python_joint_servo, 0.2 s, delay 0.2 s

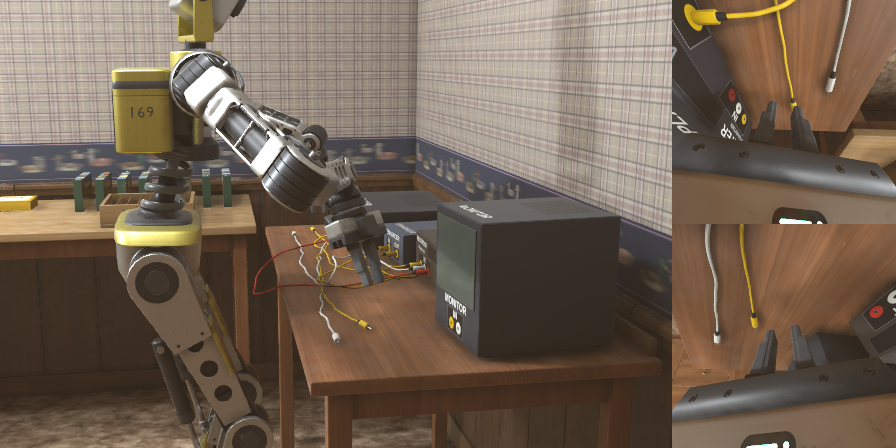R joints 42 54 -75 126 -148 99 -53, 348 -257 79, 26 -33 -91, 84 54 4, 20. L joints 27 80 -51 103 -125 71 -79, 369 490 81, 11 30 -95, -95 31 -1, 20. Torso joints 427. Base. Camera 9 -1716 489, 18 96 -20, 98 -18 -1
right.servo_j([0.726, 0.945, -1.304, 2.203, -2.577, 1.722, -0.931])
right.gripper.move(0.020)
left.servo_j([0.467, 1.390, -0.888, 1.797, -2.177, 1.246, -1.384])
left.gripper.move(0.020)
torso.move(0.427)
base.move(0.000, 0.000, 0.000)

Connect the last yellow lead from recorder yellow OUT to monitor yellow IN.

right.servo_j([0.650, 1.026, -1.287, 2.200, -2.576, 1.732, -0.764])
left.servo_j([0.450, 1.363, -0.879, 1.669, -2.158, 1.260, -1.199])
